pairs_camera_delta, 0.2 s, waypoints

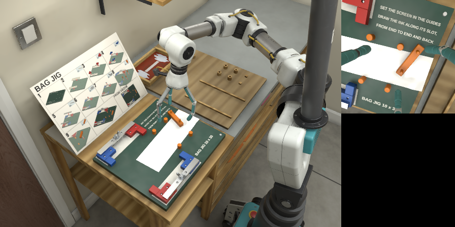R 9 -1 1263, -9 74 67, 76 -38 53, 116, tips 0 -65 200, 56 32 200, -56 32 200. Base. Camera 1004, -1 -68 -73

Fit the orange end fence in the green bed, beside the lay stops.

position x=-13 y=-2 z=+2 rotation rx=+0.0 ry=+3.3 rz=+4.3 grip=+1 thumb thumb_x=+0 thumb_y=+0 thumb_z=+0 index index_x=+0 index_y=+0 index_z=+0 middle middle_x=+0 middle_y=+0 middle_z=+0 | base forward=+0 left=+0 turn_left=+0.0
